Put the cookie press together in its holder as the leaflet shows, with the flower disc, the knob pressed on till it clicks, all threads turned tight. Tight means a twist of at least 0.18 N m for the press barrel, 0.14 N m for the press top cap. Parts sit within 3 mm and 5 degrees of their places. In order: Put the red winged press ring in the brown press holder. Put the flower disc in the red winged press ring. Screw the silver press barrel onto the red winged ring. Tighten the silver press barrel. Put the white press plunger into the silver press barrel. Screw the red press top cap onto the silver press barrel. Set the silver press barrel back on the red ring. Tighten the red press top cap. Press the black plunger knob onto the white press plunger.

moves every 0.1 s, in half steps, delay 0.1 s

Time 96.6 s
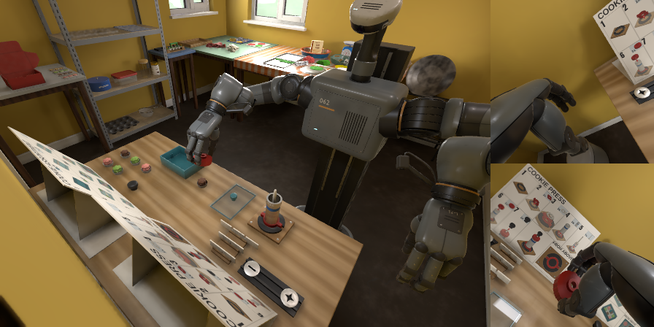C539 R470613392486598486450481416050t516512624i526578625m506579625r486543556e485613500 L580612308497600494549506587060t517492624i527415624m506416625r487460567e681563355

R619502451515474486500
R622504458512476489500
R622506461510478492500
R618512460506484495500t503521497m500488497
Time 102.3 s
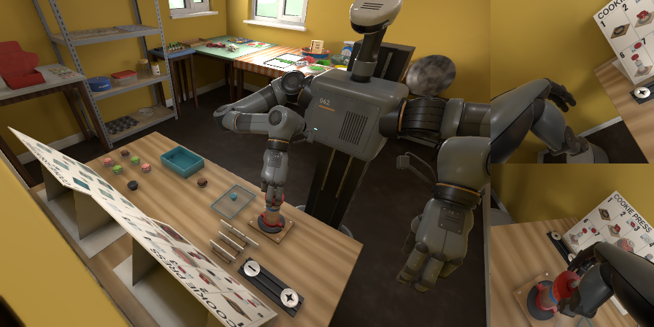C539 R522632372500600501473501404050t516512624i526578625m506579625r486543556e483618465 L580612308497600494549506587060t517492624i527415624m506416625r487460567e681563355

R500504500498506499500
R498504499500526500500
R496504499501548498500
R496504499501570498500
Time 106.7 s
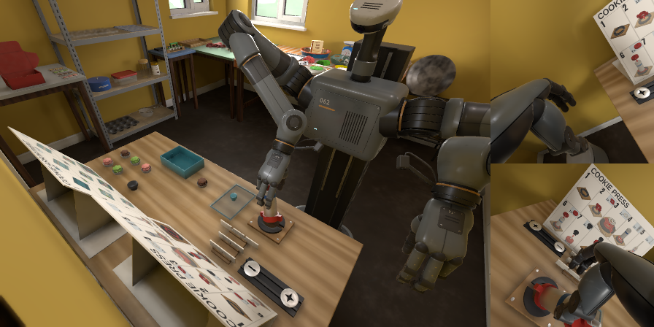C539 R522633372499600501452500412069t518502623i527587625m506587624r487540566e491539460 L580612308497600494549506587060t517492624i527415624m506416625r487460567e681562355

R500498500498428496500e498498535
R500498500498460496500
R500498500499474497500
R498500499500478500500t500500499
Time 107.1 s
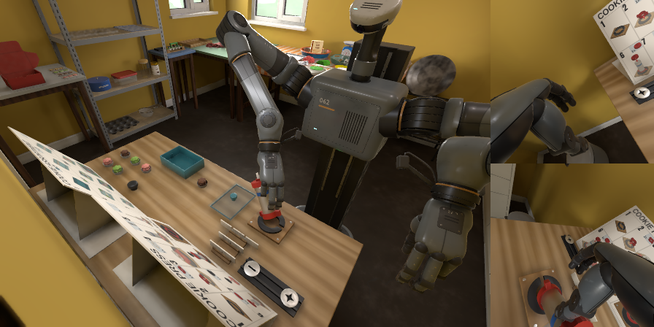C539 R522633373500600500504500400067t517504624i527587625m506587624r487540567e490540468 L580612308497600494549506587060t517492624i527415624m506416625r487460567e681562355

R500500500500478500500t500501499
R500500500501478498500
R499500502501478498500e531464483
R497500501500478500500e539460479
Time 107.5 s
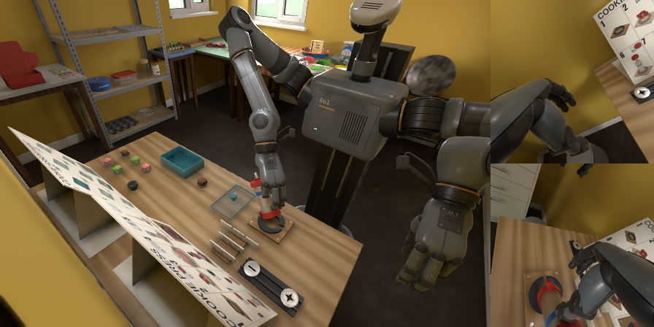C539 R522633372500600500521500402066t517505623i527587625m506587624r487540567e493536467 L580612308497600494549506587060t517492624i527415624m506416625r487460567e681562355

R497500501500478500500e538466477
R502500501500472500500t500501500
R504500501501464498500
R502502504501458498500
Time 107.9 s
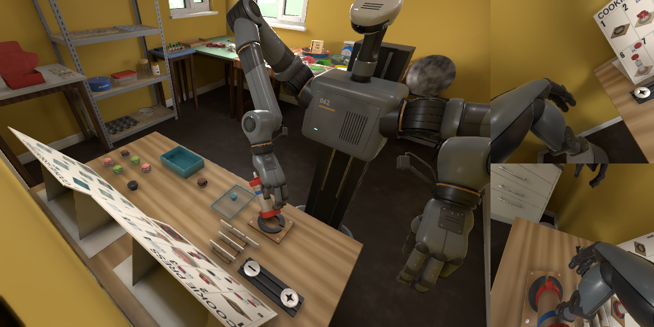C539 R522633372500600499538500408066t517505623i527587625m506587624r487540567e497532464 L581612308497600494549506587060t517492624i527415624m506416625r487460567e681563355

R499500502501456498500
R502498501501456498500
R506498499501440498500e471558482
R503498499499418497500
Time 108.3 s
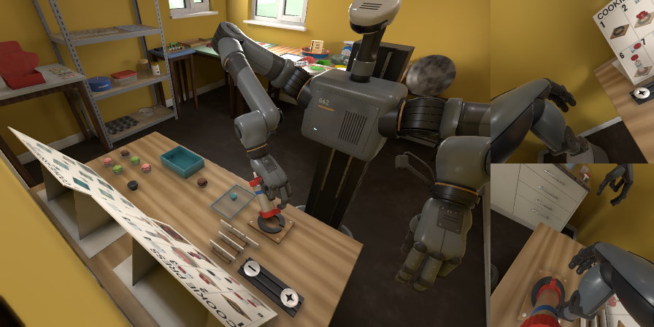C539 R522633373500600500564500423065t517506623i527587625m506587624r487540567e485549468 L580612308497600494549506587060t517492624i527415624m506416625r487460567e681563355

R500498500499408497500e483560444
R496500499499410497500
R499498497499436497500
R501500498501470498500
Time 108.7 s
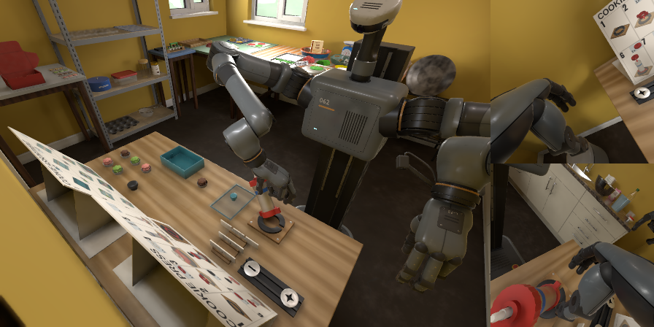C539 R522633373500600499597500475065t517506623i527587625m506587624r487540567e481561458 L580612308497600494549506587060t517492624i527415624m506416625r487460567e681562355

hold
hold
hold
hold
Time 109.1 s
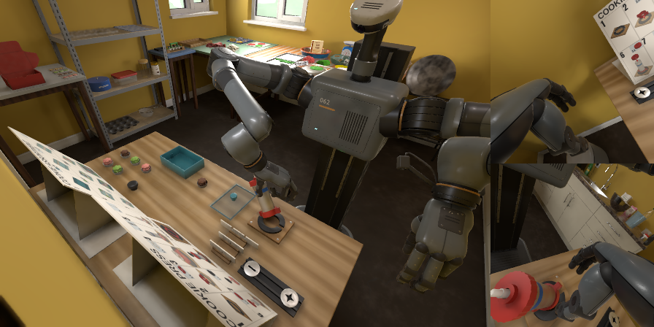C539 R522633373501600500599499488065t517506623i527587625m506587624r487540567e481563455 L580612308497600494549506587060t517492624i527415624m506416625r487460567e681562355

Rt500505500i500497500m500497500
Rt500510500i499491500m500491500
Rt500512500i499488500m500488500
Rt500503500i500499500m500499500
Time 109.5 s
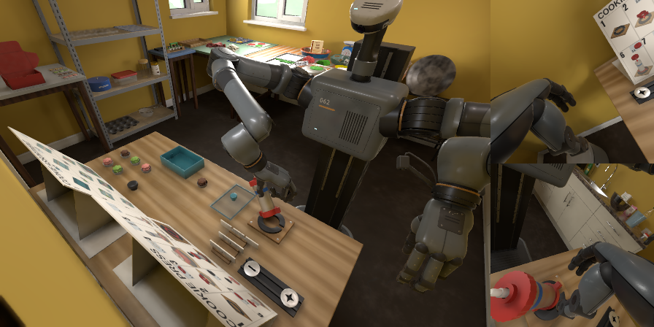C539 R522633372500600500599500488053t517512623i527581625m506582624r487540567e481563455 L580612308497600494549506587060t517492624i527415624m506416625r487460567e681562355

Rt500509499i500497499m500497499r500500498
Rt500502500i500497500m500496500r500501500
Rt500503500m500495500r500500501
Ri500499500m500500501r500500501
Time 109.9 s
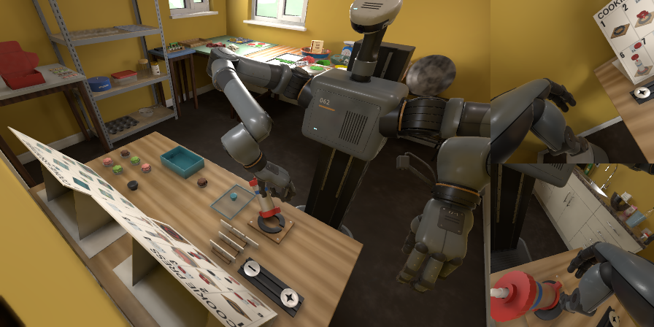C539 R522633372500600500599500488040t517519623i526576624m506576624r487540566e481563455 L580612308497600494549506587060t517492624i527415624m506416625r487460567e681562355

Rt501510499i500496499m500497499r500500498
Rt500500501i500499500m500499500r500500499
R500500500500506500500t500504500i500497500m500496500
R502502501501528503500t499495501i500501501m500500501r500500501e501482520
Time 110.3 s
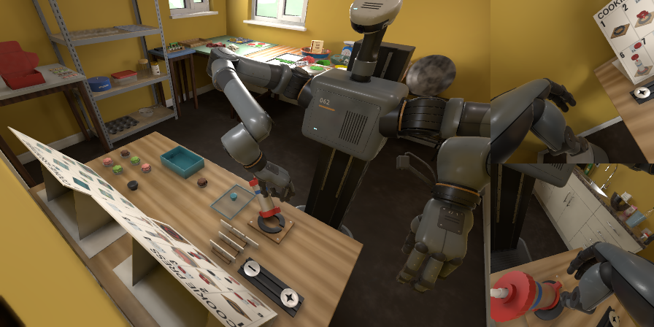C539 R522633372500600500599500487034t517523623i526573624m506574624r487540566e481563455 L580612308497600494549506587060t517492624i527415624m506416625r487460567e681562355

R502502501501554503500m500501500r500500501
R502502501499582502500e506454558
R499502502499594502500
R499500502499582502500
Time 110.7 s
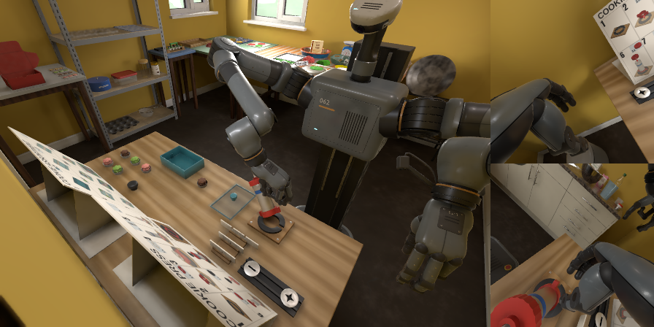C539 R522633372500600501583501444038t517520624i526574625m506574624r487540566e481557462 L580612308497600495549506587060t517492624i527415624m506416625r487460567e681562355

R500500500499566502500e532432520
R498502499499558504500
R498500499499552504500
R497498501499542502500
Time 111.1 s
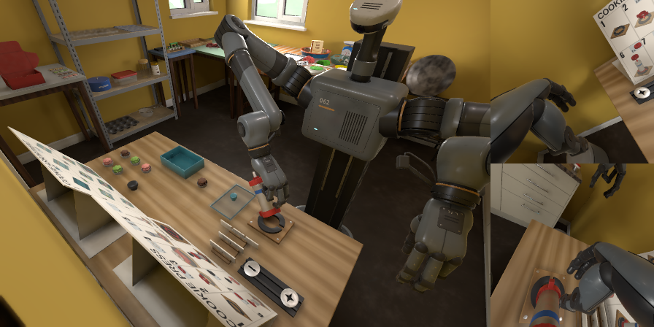C539 R522633372500600501548501412039t517519624i526574625m506574624r487540567e488542467 L580612308497600494549506587060t517492624i527415624m506416625r487460567e681562355

R496498502499532502500e535460492
R499500502499528502500
R502500501498528499500
R498500499498528499500e458550525
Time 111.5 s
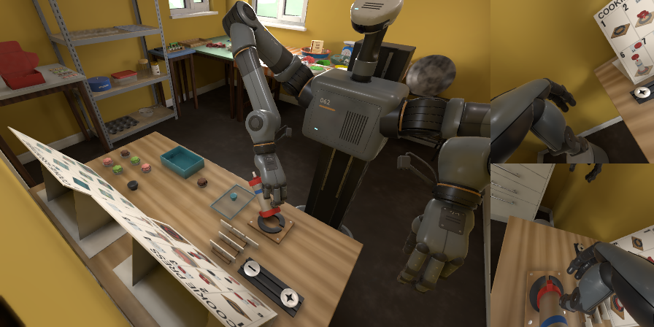C539 R522633372500600501526501403039t517519624i526574625m506574624r487540567e495534466 L581612308497600494549506587060t517492624i527415624m506416625r487460567e681562355

R499500497499526502500
R502498497499530502500e470542511
R504498498499556502500
R500500500499586502500
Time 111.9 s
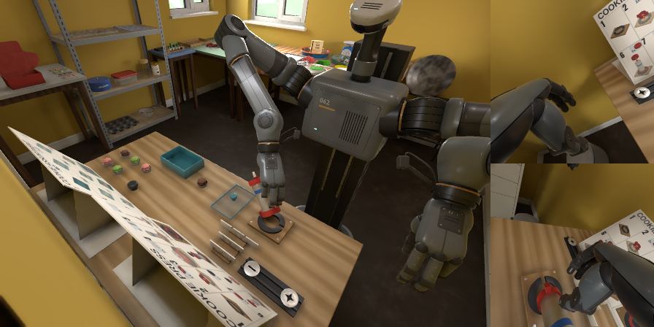C539 R522633372500600501502501400039t517519624i526574625m506574624r487540567e488543469 L580612308497600494549506587060t517492624i527415624m506416625r487460567e681562355

R497500501498602503500
R498500499498604503500e524486419
R498500499499604504500
R498500499501604506500e548478402
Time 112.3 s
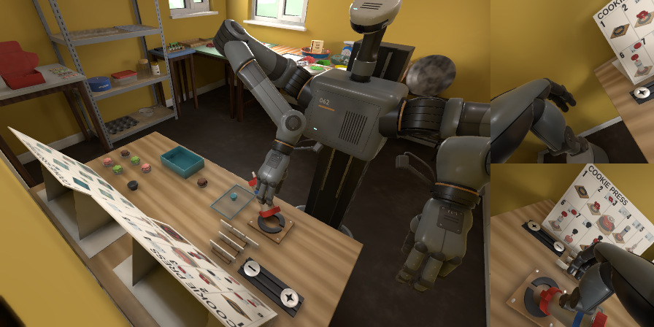C539 R522633372501600499434500425039t517519624i526574625m506574624r487540567e488545459 L580612308497600494549506587060t517492624i527415624m506416625r487460567e681562355

R497500501502604504500
R497500501501604503500e552494414
R499500502501604503500e556494422
R500500500502602504500e554498433
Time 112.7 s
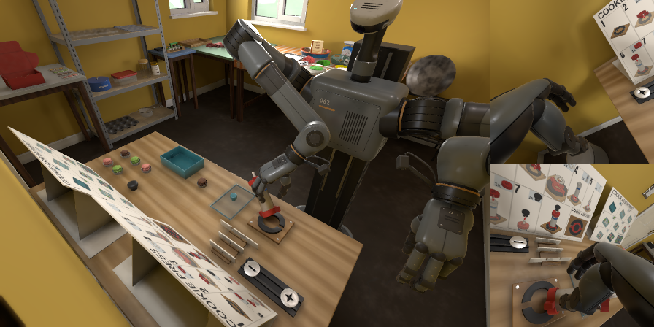C539 R522633372501600499400501492039t517519624i526574625m506574624r487540567e498542440 L580612308497600494549506587060t517492624i527415624m506416625r487460567e681562355

R502498501502596504500
R502500501501584503500e538504459
R502500501502552501500e533494474
R502498501500520500500
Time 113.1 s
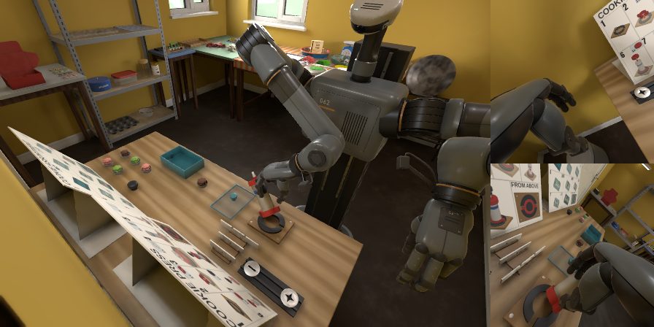C539 R522634372500600499417500555039t517519624i526574625m506574624r487540567e507543429 L580612308497600494549506587060t517492624i527415624m506416625r487460567e681563355

R499500502500504500500
R499500502
Rt500499499i500501499m500501500
Rt500493499i501507499m500507500
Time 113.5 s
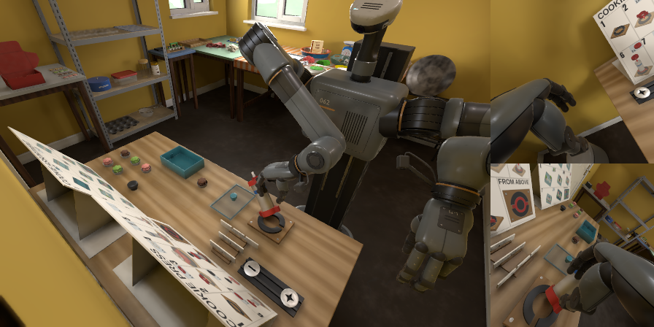C539 R522634372500600500419500559039t517519624i526574625m506574624r487540567e509542427 L580612308497600494549506587060t517492624i527415624m506416625r487460567e681563355

Rt500488500i501512500m500512500
R500500500500502500500t500488500i501511500m500511500
R500498500500498500500
R500500500501476498500
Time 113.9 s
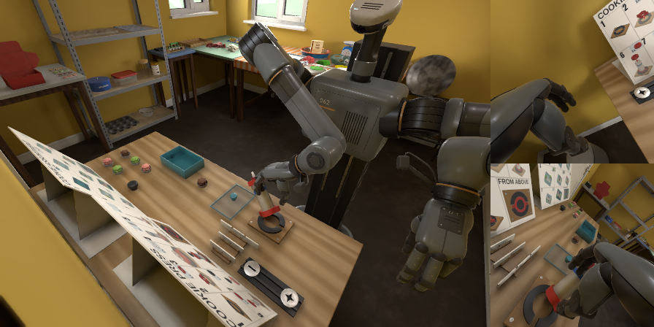C539 R522634372500600500419500559062t516508624i527586625m506586624r487540567e509542427 L580612308497600494549506587060t517492624i527415624m506416625r487460567e681563355

R500500500501450498500e494484520
R499500502501424498500
R501500503499406497500
R501502503499398497500e464482563
